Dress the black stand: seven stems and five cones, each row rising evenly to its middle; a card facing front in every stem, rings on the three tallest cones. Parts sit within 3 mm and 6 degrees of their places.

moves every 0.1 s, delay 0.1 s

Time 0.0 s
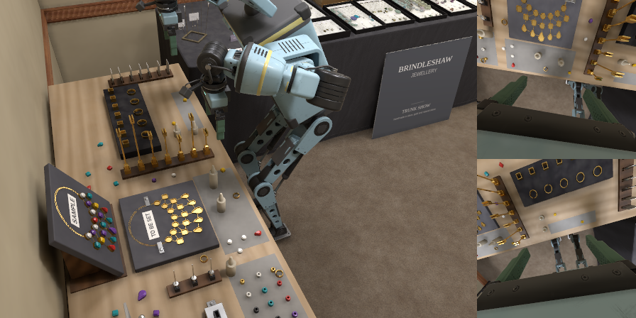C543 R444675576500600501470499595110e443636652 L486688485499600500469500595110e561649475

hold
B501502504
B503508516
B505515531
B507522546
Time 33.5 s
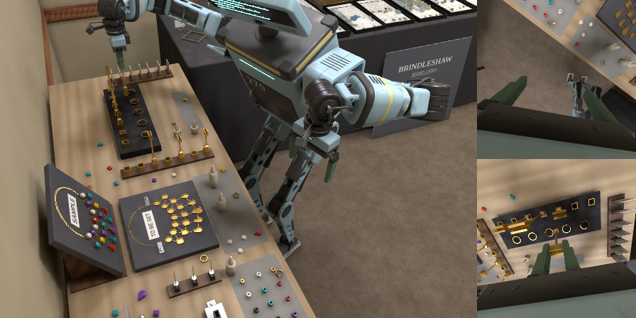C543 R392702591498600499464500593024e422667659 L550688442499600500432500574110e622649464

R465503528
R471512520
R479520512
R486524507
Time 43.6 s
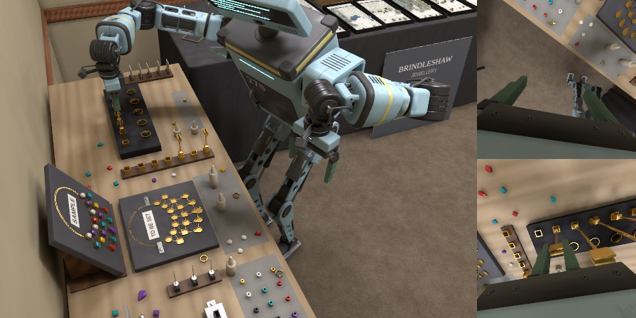C543 R396719547500600501464499593024e413665622 L550688442500600499432500574110e622649464

Re501496501
hold
R500502500500500500516
R500501500
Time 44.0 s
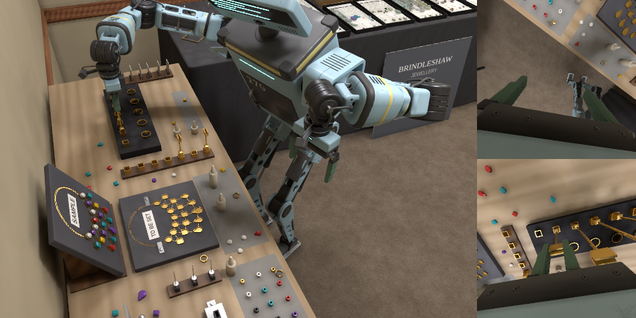C543 R396719547500600501464499593024e413664622 L550688442500600499432500574110e622649464

R500498500
R502487500
R505477499
R514477497
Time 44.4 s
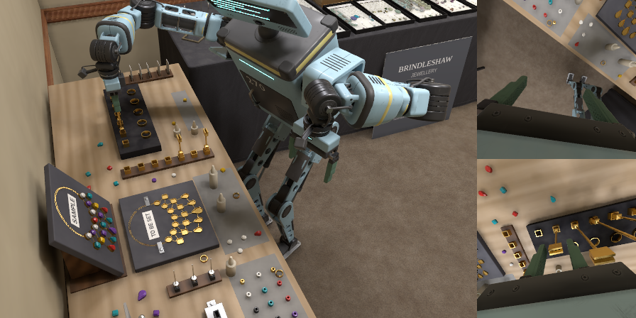C543 R396716547500600500464500593040e414662622 L550688442500600500432500574110e622649464

R525482494
R537493491
R546503489
R550507489
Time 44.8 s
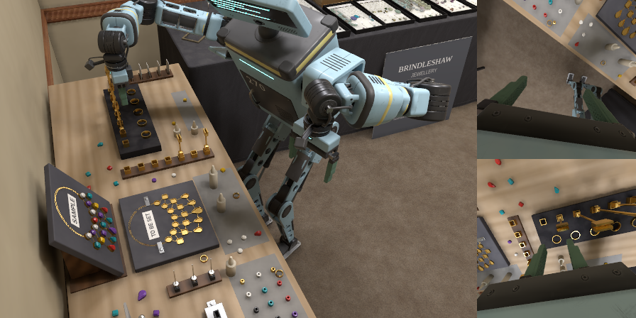C543 R409711544500600501464499593040e414659620 L550688442500600499432500574110e622649464

R551508489e502494487
R550508488e503492484
R550508488
R551509489
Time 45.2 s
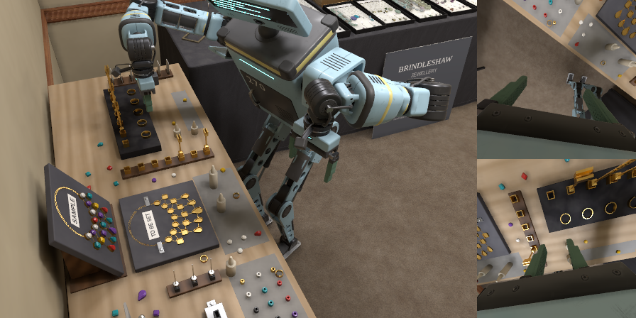C543 R428714540499600500464499593040e415657615 L550688442500600499432500574110e622649464

R551508489
R550508489
R550508488e509492470
R550508488
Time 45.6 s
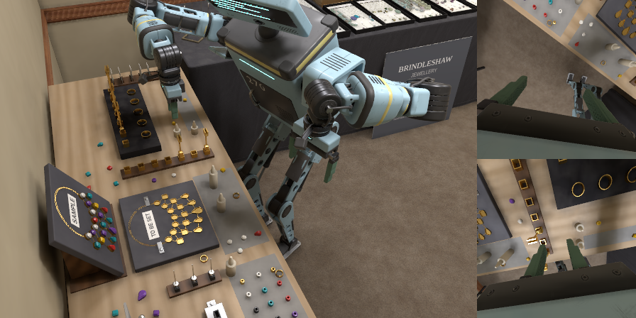C543 R453718534499600500464499593040e419655601 L550688442500600499432500574110e622649464

R548508489
R541510491
R531511493
R518513496
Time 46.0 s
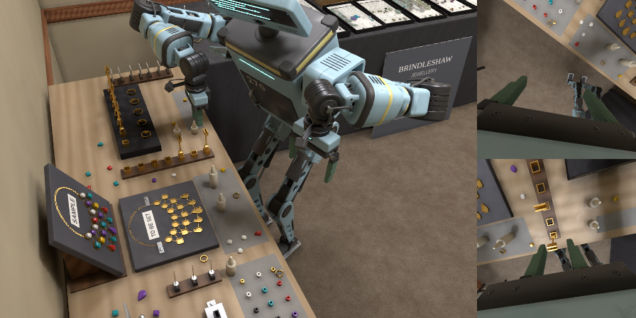C543 R470721530499600500464499593040e423654590 L550688442500600499432500574110e622649464

R507514498
R501512499
R499507500
hold
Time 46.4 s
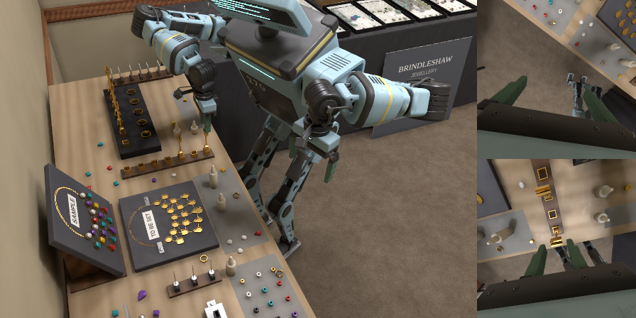C543 R475727529500600500464500593040e424656585 L550688442500600499432500574110e622649464

hold
R500500500
hold
hold
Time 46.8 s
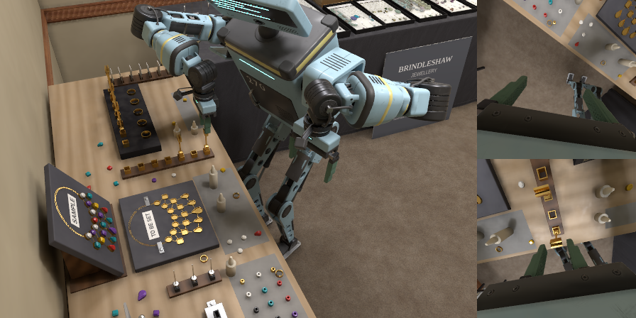C543 R475727529500600500464500593040e424657585 L550688442500600499432500574110e622649464

R501505500500501500500e501498499
R502512500
R502515500
R501515500
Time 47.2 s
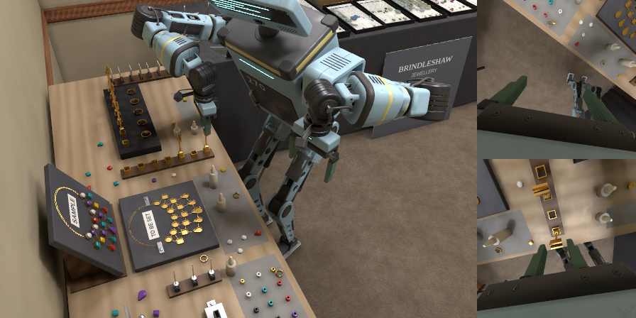C543 R475730529500600500465500594040e424658584 L550688442500600499432500574110e622649464

R500510500
hold
hold
R500500500500500500460
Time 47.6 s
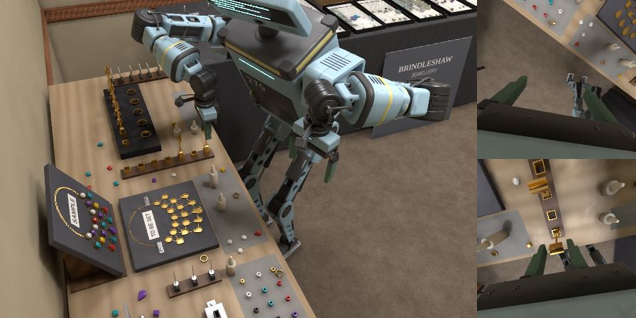C543 R475734529500600500465500594040e424659583 L550688442500600500432500574110e622649464

hold
R500500500
hold
hold
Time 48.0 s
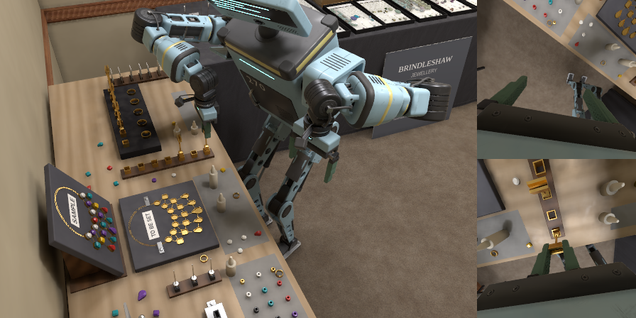C543 R475734529500600500465500594024e424659583 L550688442500600500432500574110e622649464

hold
R500488501
R498477501
R489474502500498501500
R478478504500496501500
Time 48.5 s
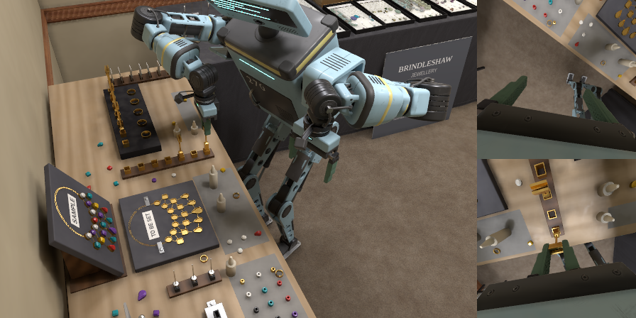C543 R475729529500600500465500594024e424657585 L550688442500600500432500574110e622649464

R465487507500493500500
R454495507500491500500e487502532
R450498501500490501500
R452498492500489501500
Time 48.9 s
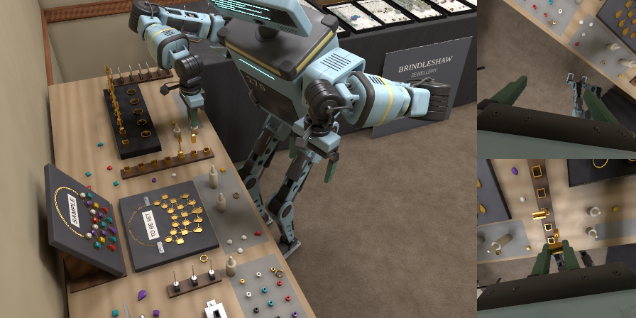C543 R458723532499600500455500589024e419656598 L550688442500600500432500574110e622649464

R458498481500489501500
R467498472500491501500
R479499474500495501500
R489499481
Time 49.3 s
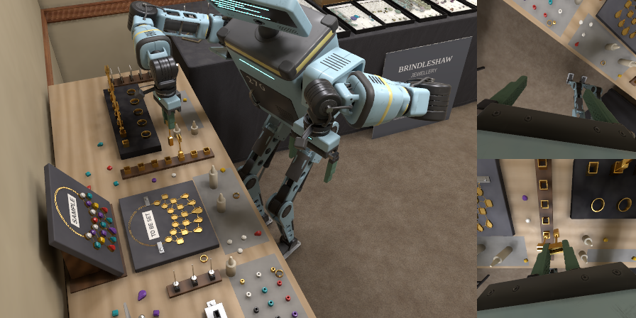C543 R443722525499600500443499582024e418660597 L550688442500600499432500574110e622649464

R496500490
hold
R500500500
hold
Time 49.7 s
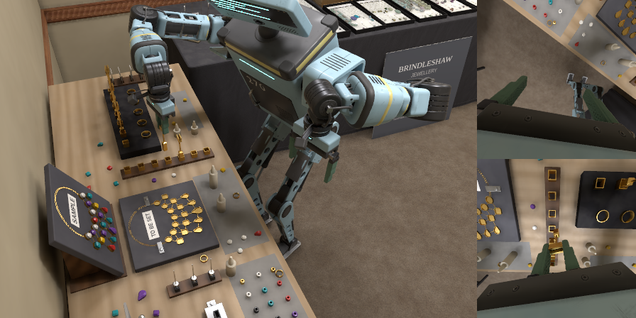C543 R440722519498600500442499581024e419660593 L550688442500600499432500574110e622649464

B500499499
B500497492
B500491480
B501484465
B501479451
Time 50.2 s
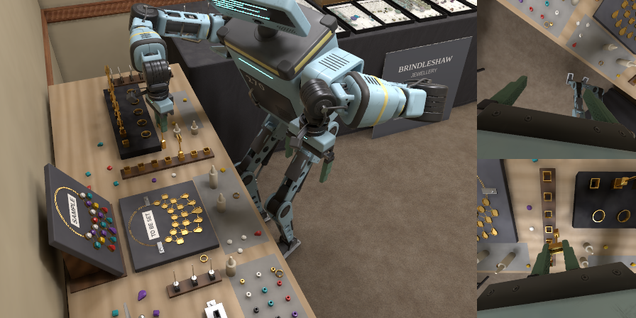C543 R436722525498600500445499584024e417660603 L543688444499600500435500576110e613649463

B501474440
B500470433
B500469429
B500468427
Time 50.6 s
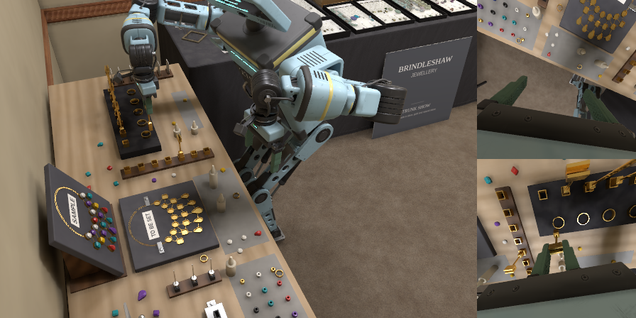C543 R421722551498600500459499591024e415660628 L514688454500600500448500585110e589649462

B500469428
B500471434
B501475442
B501480454
